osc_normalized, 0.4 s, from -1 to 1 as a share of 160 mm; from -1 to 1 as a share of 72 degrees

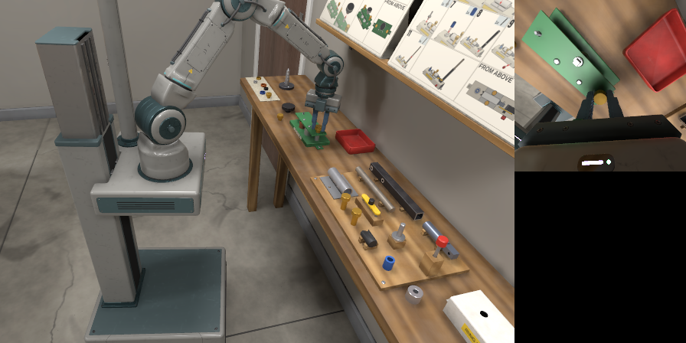R 565 177 69, 0 -1 -100, 90 -44 0, 24. Base. Camera 248 -942 679, 8 81 -58, 100 -6 6

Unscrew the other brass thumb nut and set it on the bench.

[0.000, 0.000, 0.000, 0.005, 0.004, 0.665, 0.75, 0.000, 0.000, 0.001]
